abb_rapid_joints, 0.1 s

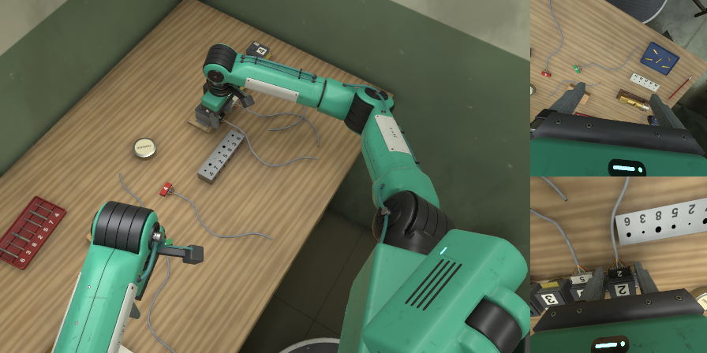R joints 29 64 -21 83 66 -97 18, 548 -608 49, 0 -1 -100, 26 97 -1, 52. L joints 105 13 -84 97 -75 97 -94, 499 -48 315, 0 0 -100, 0 100 0, 110. Torso joints 659. Base. Camera 276 192 1184, 8 -50 -86, -96 -26 6
T_ROB_R: MoveAbsJ [29.4,64.0,-21.2,83.4,65.8,-97.3,18.2], vmax, fine, tool0;
T_ROB_R: g_MoveTo 52.4;
T_ROB_L: MoveAbsJ [104.8,12.7,-83.7,97.2,-74.6,97.5,-93.8], vmax, fine, tool0;
T_ROB_L: g_MoveTo 110.0;
Set_torso [659.1];
Set_base [0.0,0.0,0.0];

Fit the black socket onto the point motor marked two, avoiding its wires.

T_ROB_R: MoveAbsJ [30.7,65.5,-20.2,85.2,67.2,-100.1,18.9], vmax, fine, tool0;
T_ROB_L: MoveAbsJ [104.8,12.7,-83.7,97.2,-74.5,97.5,-93.7], vmax, fine, tool0;
